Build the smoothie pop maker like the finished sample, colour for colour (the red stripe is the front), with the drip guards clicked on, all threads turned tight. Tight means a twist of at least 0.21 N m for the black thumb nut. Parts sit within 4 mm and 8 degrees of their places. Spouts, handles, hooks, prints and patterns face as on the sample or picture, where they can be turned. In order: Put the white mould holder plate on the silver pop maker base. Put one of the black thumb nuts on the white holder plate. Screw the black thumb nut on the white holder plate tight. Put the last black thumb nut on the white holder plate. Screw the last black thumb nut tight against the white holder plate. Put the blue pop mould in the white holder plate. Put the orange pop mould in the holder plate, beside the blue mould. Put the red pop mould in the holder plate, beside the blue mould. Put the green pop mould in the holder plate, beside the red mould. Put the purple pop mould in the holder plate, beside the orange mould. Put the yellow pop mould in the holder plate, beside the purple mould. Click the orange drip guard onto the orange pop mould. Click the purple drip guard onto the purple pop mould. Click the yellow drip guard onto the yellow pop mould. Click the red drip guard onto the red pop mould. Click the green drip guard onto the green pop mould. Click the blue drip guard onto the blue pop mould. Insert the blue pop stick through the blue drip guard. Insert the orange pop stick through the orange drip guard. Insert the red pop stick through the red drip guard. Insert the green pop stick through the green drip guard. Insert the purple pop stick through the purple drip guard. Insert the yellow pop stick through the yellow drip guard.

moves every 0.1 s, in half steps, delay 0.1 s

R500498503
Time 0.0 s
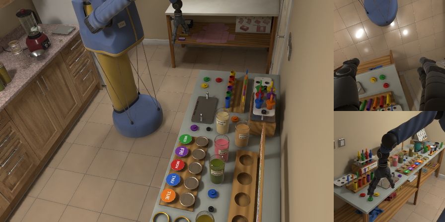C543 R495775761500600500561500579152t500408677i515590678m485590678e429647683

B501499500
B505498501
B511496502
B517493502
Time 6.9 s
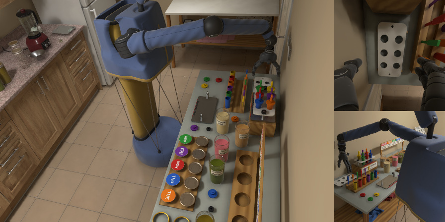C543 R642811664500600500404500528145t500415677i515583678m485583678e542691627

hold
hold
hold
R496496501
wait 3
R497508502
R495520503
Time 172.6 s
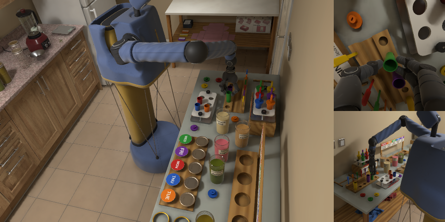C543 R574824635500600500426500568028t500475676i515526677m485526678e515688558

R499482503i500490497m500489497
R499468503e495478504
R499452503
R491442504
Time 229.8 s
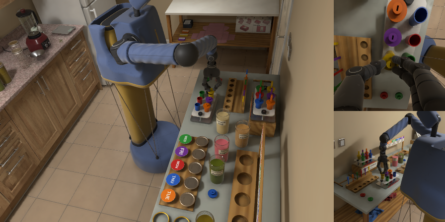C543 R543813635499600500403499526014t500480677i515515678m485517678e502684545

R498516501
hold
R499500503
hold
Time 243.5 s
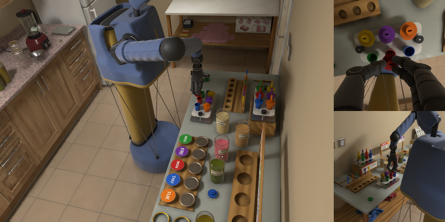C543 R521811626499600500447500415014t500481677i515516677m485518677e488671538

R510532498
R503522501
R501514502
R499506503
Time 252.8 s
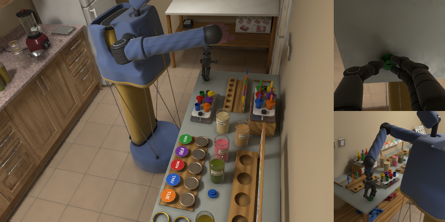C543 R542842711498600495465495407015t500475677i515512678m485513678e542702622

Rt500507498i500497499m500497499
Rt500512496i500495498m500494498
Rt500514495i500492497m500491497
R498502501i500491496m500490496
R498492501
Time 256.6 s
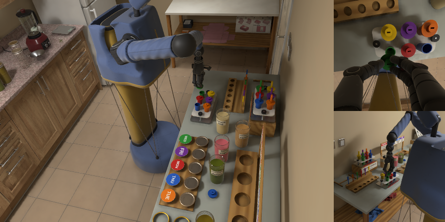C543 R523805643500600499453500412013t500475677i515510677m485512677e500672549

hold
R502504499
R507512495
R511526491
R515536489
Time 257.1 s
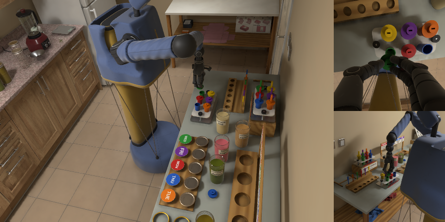C543 R524808642500600500453500412013t500475677i515510677m485512677e501675548

R512536493e507528490
R507530497e506522493
R503522501e504516494
R501514502
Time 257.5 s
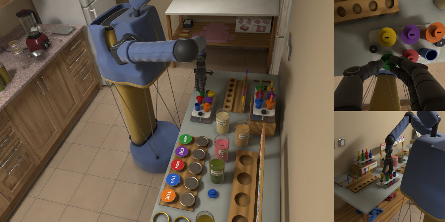C543 R526815640500600500453500412013t500475677i515510677m485512677e503680548

R499506503
hold
hold
hold
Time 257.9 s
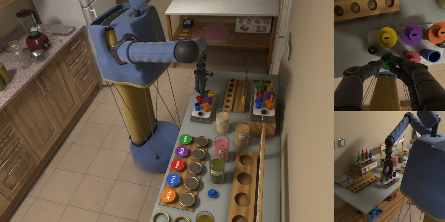C543 R526817640500600500453500412013t500475677i515510677m485511677e503680548

R500504504
R502510504500502500500
R501514502
R499522503
R499528503
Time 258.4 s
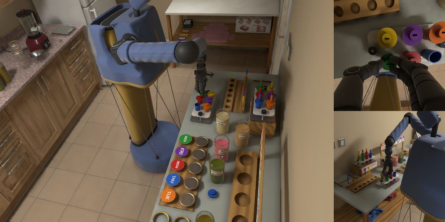C543 R527817640500600500453500412012t500475677i515509676m485510676e504682548

R500530504
R500528504
hold
R499520503
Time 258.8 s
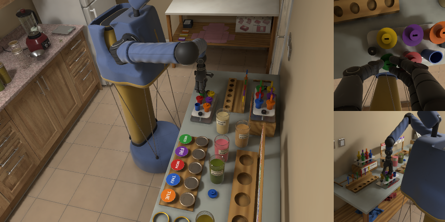C543 R527818640500600500453500412012t500475677i515509675m485509675e504682548

R497510503
R498502505
R498496505
R498494505
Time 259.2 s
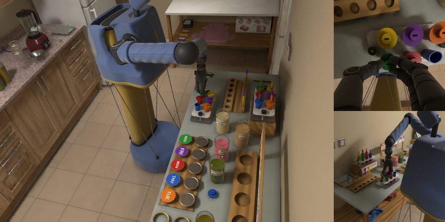C543 R527817640500600500453500412012t500475677i515509676m485510676e503682548

hold
hold
Rt500511496i500492497m500492497
Rt500508498i500494498m500494498
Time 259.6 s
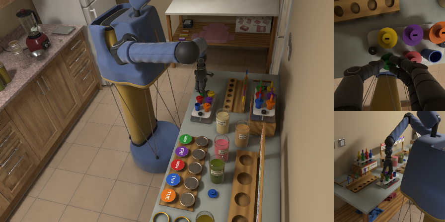C543 R527817640500600500453500412011t500477677i515510677m485510677e504681548

Rt500503499i500498499m500498499
R501496502t500499500i500501500m500501500
Rt500498500i500502500m500502500
R499496503t500497500i500504500m500503500
Rt500496500i500505500m500504500
Rm500504500
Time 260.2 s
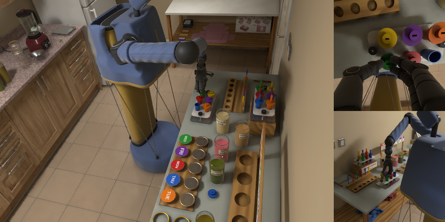C543 R527817640500600500453500412016t500474677i515512677m485513677e503681548

Rt500499499i500508500m500508500
Rt500503500i500508501m500507501
Rt500504500m500506501
R499496503
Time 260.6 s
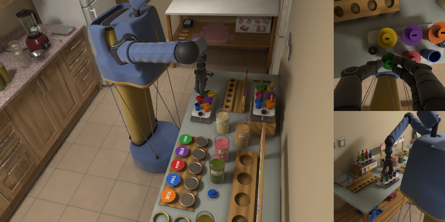C543 R527817640500600500453500412025t500474677i515521678m485521678e503681548

R499488503m500502500
R500478500500502500500
R500470485500504500500
R499466463500506500500e455478463
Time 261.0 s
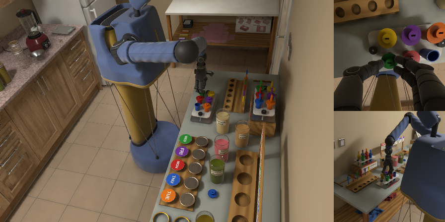C543 R527814640500600500452500412024t500475677i515522678m485522678e501679546

R500470435500510500500e435480446
R499476413500514500500e420488433
R499482398500516500500e409494429
R499484393498518501500e407498428
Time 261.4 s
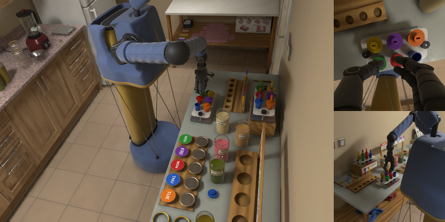C543 R527808624500600500445500417025t500475677i515522678m485523678e485675533

R499486393498518501500e410506435
R501484393498516501500e411508443
R500486391498516501500e412506449
R498488392498518501500e414506455
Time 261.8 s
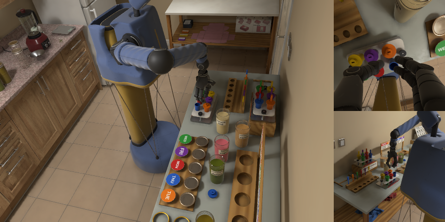C543 R527805597499600500434500425025t500475677i515522678m485523678e465675521

R498486392498518501500
R500484391498516501500
R500486391496516502500
R500486391496518500500e431508473
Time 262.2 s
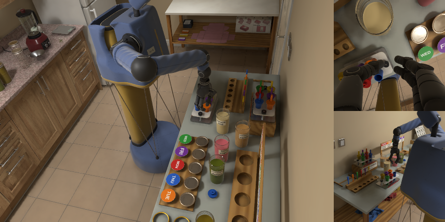C543 R527803576499600500426499433025t500475677i515522678m485523678e448677512

R500486391497518499500e433508477
R500486391498518501500e441508480
R500486391498518501500e449510483
R499486393496516502500e454510485
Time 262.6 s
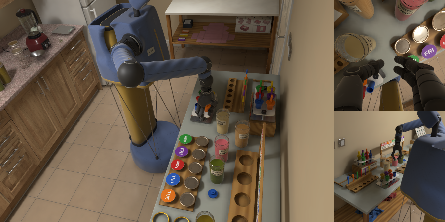C543 R527800552498600500418499443025t500475677i515522678m485523678e435678508

R500484391496516500500e460508489
R500484391497518499500e465508491
R500484391498518501500
R499486393498516501500
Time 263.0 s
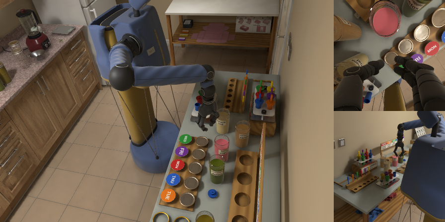C543 R527797525498600500410498456025t500475677i515522678m485523678e426680506

R500486391496516502500
R500486391496518502500e492506497
R501486393497518499500e499504498
R500486391497516499500e504504498
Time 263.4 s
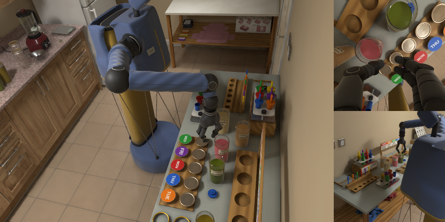C543 R526795501497600500405497468025t500475677i515522678m485523678e423681505

R500484391496516502500
R501486393496518502500
R500490391496518500500
R500498391497516499500
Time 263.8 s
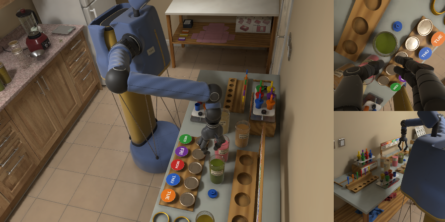C543 R526793480496600500402497478025t500475677i515522678m485523678e426682505

R500516395498516501500
R499538404496518502500e551530502
R497566425496518502500
R497586449496516500500
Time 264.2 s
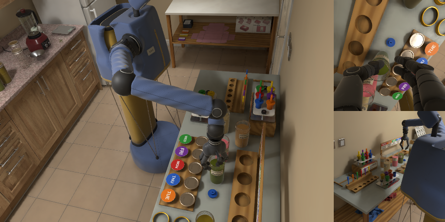C543 R526801456495600501400496492025t500475677i515522678m485523678e434688505

R496602471497516499500
R495604489497516499500
R496592500497514499500
R495576504497512499500
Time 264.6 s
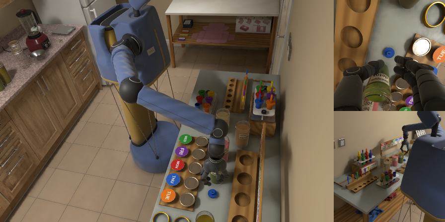C543 R525823452495600501400495504025t500475677i515522678m485523678e438700503

R498550505497508499500
R500530504
R500510504
R498502505500500500500
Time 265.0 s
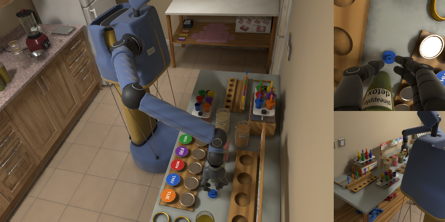C543 R525831452495600500400495507025t500475677i515522678m485523678e438705502

hold
hold
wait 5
R499494503
hold
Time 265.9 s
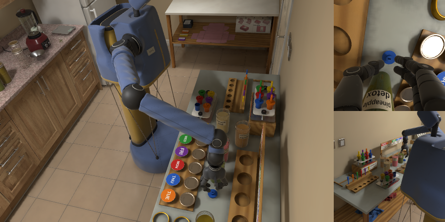C543 R525831452495600500400495507025t500475677i515522678m485523678e438705502

hold
hold
R500500504500502500500
R500508504500506500500
R501520502500510500500
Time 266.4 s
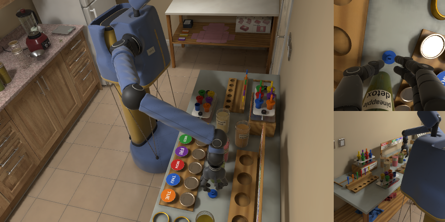C543 R525833452495600500401495510025t500475677i515522678m485523678e438706502

R501530502500512500500
R501536502500512500500
R499534503499510498500
R497526503
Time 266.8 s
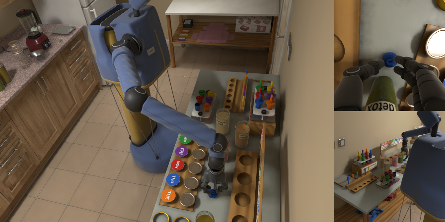C543 R525840452495600501402495517025t500475677i515522678m485523678e440711502

R497514503e504532498
R499506503
hold
hold
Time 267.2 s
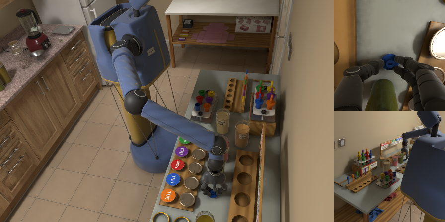C543 R525842452496600501402496518024t500476677i515523678m485523678e439714501

hold
R499500503500500500500
Ri500501501m500501501
hold
hold
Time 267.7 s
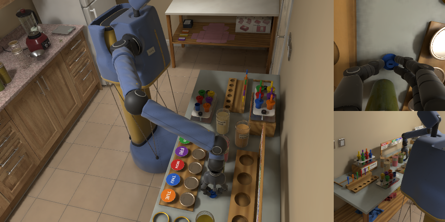C543 R525842452496600501402495518025t500476677i515523678m485523678e440713502

Rt500505500i500495500m500495500
hold
Rt500505500i500495500m500495500
Rt500501500i500495500m500495500
Ri500501500m500500501
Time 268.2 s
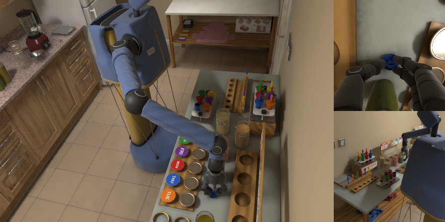C543 R525842452496600501402496518016t500479677i515518678m485518678e439713502

Rt500505498i500498499m500497499
Rt500510496i500495498m500495498
Rt500513495i500492497m500492497
R497496503
R497486503
R499464503500504500500
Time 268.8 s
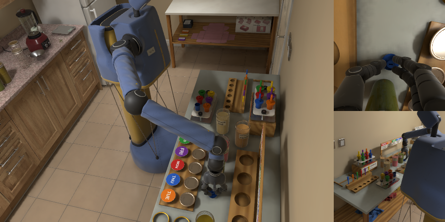C543 R525841452496600501402496518015t500480676i515517677m485517678e439713501

R502438504500510500500
R500416504500516500500
R500400504500522500500
R499390503500528500500
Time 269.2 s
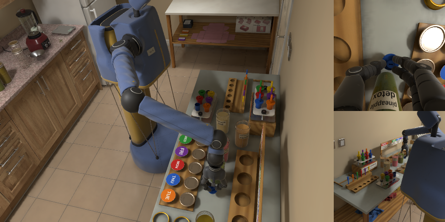C543 R525826452497600501404496529015t500480676i515517677m485517678e435706501

R498386505500530500500
R499386513500528500500e499452507
R501388526501528502500e502434514
R499398548501528502500e495436513
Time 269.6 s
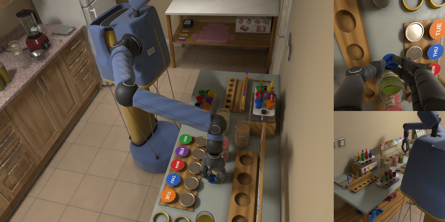C543 R525802454498600502413497549015t500480676i515517677m485517678e431694502

R498416575498528501500e481440511
R496444594500530500500e472460506
R495470607501530502500e472482501
R496492614501528502500e479482503
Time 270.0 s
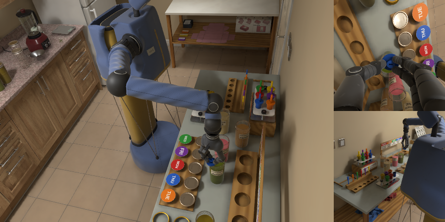C543 R524790472498600501425498566015t500480676i515517677m485517678e423684504

R497506617503528501500e486486502
R497510617502528499500e486500498
R497514617502528499500e487512495
R497512617502530499500e496514495
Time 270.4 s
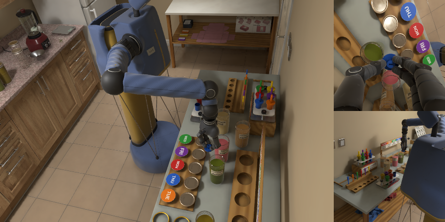C543 R524792499499600501443499582015t500480676i515517677m485517678e419682504

R497512617502530499500e500514496
R496512615502528499500e505512498
R497514617503528501500
R497514617503528501500
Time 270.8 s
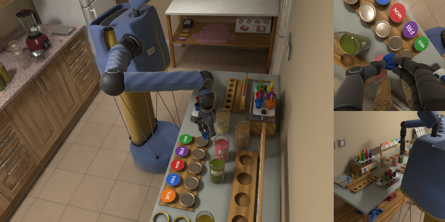C543 R523795523499600501462499592015t500480676i515517677m485517678e420683504

R497512617502528499500
R497512617502528499500e529504502
R497514617500530500500e537502504
R497514617500530500500e544502507
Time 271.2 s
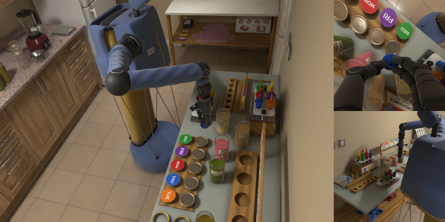C543 R523797544500600500480500598015t500480676i515517677m485517678e426683505

R497512617503528501500e547506508
R498510615503528501500e552504510
R496512615500528500500e560504513
R496512615500528500500e566502517
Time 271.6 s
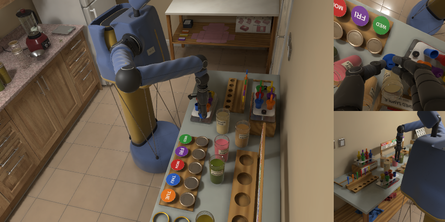C543 R522801571500600500503500600015t500480676i515517677m485517678e439683508

R497512617502530499500e571502523
R498512615502530499500e575504526
R497510611500528500500e578504529
R498508604501524502500e577502531
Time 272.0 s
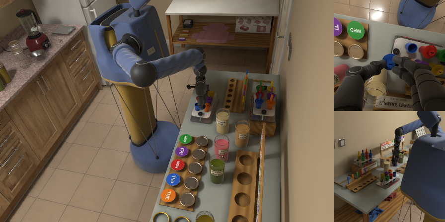C543 R521804595500600499524501597015t500480676i515517677m485517678e457682514

R498510589503520501500
R499506566502516499500
R497502543500510500500
R497500523
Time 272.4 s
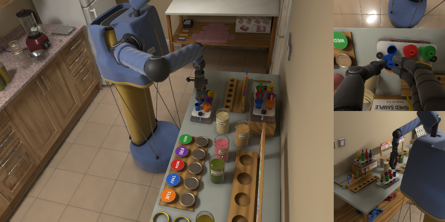C543 R521805607500600499534501594015t500480676i515517677m485517678e469682520

hold
R500498504502500499500
hold
hold
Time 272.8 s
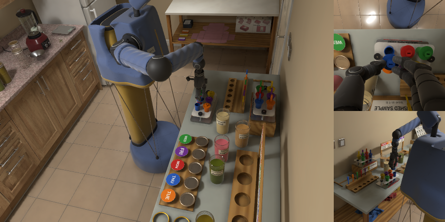C543 R521805607500600500534500594015t500480676i515517677m485517678e470682520

hold
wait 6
R499500503
hold
hold
